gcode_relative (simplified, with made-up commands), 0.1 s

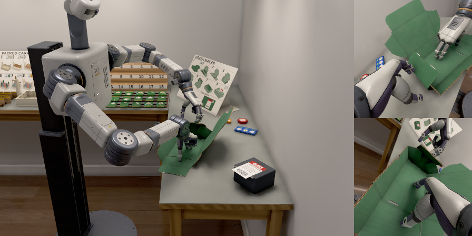R 483 45 815, 3 3 -100, 15 99 3, 96, tips 15 -12 122, 24 106 124, 6 107 125, -10 40 66, -21 39 60. L 466 265 891, -19 -24 -95, -93 36 9, 69, tips 15 -5 124, 24 -89 125, 6 -89 125, -10 -40 66, -21 -39 60. Base. Camera 736 -1294 1594, -19 89 -40, 98 21 0

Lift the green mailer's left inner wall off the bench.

T1 G91 G1 X0.0 Y0.0 Z0.0 A0.0 B0.0 C0.0 S88.4
T2 G91 G1 X0.0 Y1.4 Z-0.1 A0.0 B0.0 C0.0 S70.4
T2 M100 (index) -1.1 -0.2 0.0
